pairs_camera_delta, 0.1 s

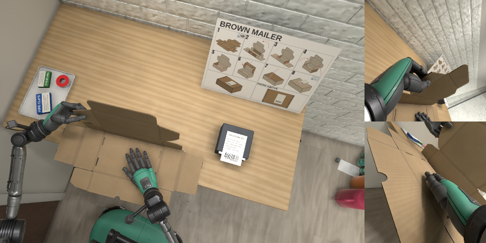R -166 213 1045, -14 -2 99, -44 -89 -8, 30, tips 56 104 75, 27 143 97, 4 154 101, -18 145 97, -40 123 85. L -338 -23 885, 99 11 -10, -14 93 -34, 0, tips 15 -40 124, 20 -53 125, 4 -53 125, -12 -52 122, -28 -52 109. Base. Camera 1874, 0 -25 -97

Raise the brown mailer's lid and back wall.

R: position x=+3 y=+6 z=+11 rotation rx=-3.4 ry=+1.1 rz=+0.3 grip=-15 thumb thumb_x=+1 thumb_y=+0 thumb_z=+0 index index_x=-2 index_y=-2 index_z=+3 middle middle_x=-2 middle_y=-13 middle_z=+13 ring ring_x=+0 ring_y=-6 ring_z=+6 little little_x=+0 little_y=+0 little_z=-1 | L: position x=+2 y=-10 z=+5 rotation rx=-3.5 ry=-1.6 rz=-1.1 grip=+1 thumb thumb_x=+0 thumb_y=-2 thumb_z=+0 ring ring_x=+0 ring_y=+1 ring_z=-1 little little_x=+0 little_y=+0 little_z=+0 | base forward=+0 left=+0 turn_left=+0.0
